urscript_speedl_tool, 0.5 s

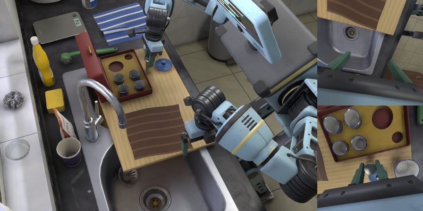R -53 1063 1099, -17 98 -6, -33 0 94, 31. L 124 990 648, 1 100 0, 94 -1 33, 110. Base. Camera 1141, -1 77 63, 100 1 0

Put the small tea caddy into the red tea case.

speedl(in_tool([0.088, 0.134, -0.040, 0.00, 0.00, 0.00]), a=5) # right
rq_move(204) # right
speedl(in_tool([0.000, 0.000, 0.000, 0.00, 0.00, 0.00]), a=5) # left
rq_move(0) # left
set_base([0.000, 0.000, 0.000])
